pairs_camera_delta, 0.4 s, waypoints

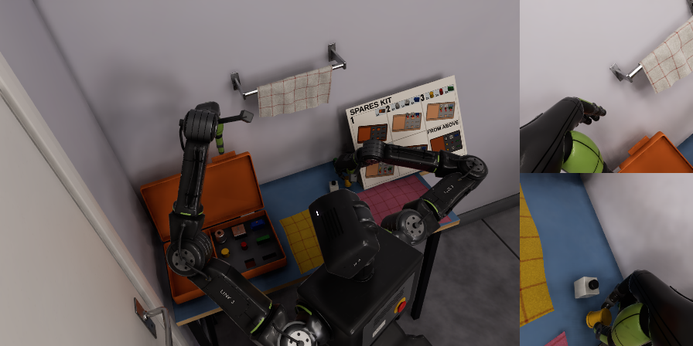R 316 21 1503, 27 58 77, -78 -34 53, 7, tips 15 31 124, 16 63 125, 7 44 65, -10 41 57, -21 40 52. L -112 -112 1118, 10 43 90, 17 88 -44, 96, tips 15 12 123, 21 -106 124, 4 -106 125, -13 -107 122, -28 -104 102. Base. Camera 1152, -15 -70 -69

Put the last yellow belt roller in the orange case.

R: position x=-29 y=-8 z=-49 grip=-7 thumb thumb_x=+1 thumb_y=+9 thumb_z=-2 index index_x=+1 index_y=-8 index_z=-2 middle middle_x=+0 middle_y=+1 middle_z=-1 ring ring_x=-1 ring_y=+1 ring_z=-1 little little_x=+0 little_y=+1 little_z=-1 | L: position x=+0 y=+0 z=+0 | base forward=+0 left=+0 turn_left=+0.0
